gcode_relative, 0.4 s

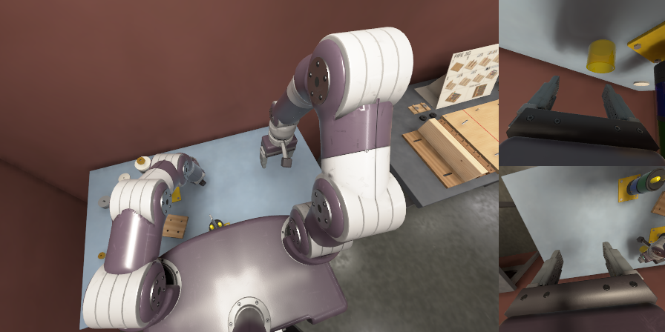R 330 -215 392, 0 0 -100, 0 100 0, 76. L 600 134 99, 71 29 -64, -37 93 0, 82. Base. Camera 6 -21 997, 47 -15 -87, -30 -95 0

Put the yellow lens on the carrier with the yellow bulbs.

T2 G91 G1 X0.3 Y33.7 Z-13.5 A-0.1 B0.2 C6.9 S81.6
